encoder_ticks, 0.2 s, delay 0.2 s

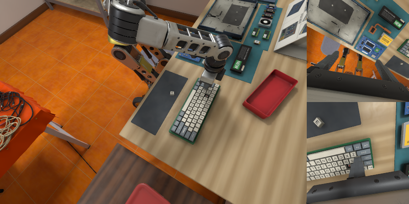R joints -53 121 31 93 -71 64 38, 442 -395 864, 0 0 -100, 29 96 0, 0. L joints 118 10 -90 83 -63 98 -105, 403 -14 1090, 0 0 -100, 0 -100 0, 110. Torso joints 354. Base. Camera 363 -791 1424, -20 43 -88, 97 23 -11
1445,3427,2405,3111,1236,2782,2476,0,3394,2163,1027,2989,1333,3168,849,110,354,0,0,2048

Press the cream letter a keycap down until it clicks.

1432,3431,2404,3105,1236,2770,2474,0,3394,2163,1027,2989,1333,3168,849,110,354,0,0,2048
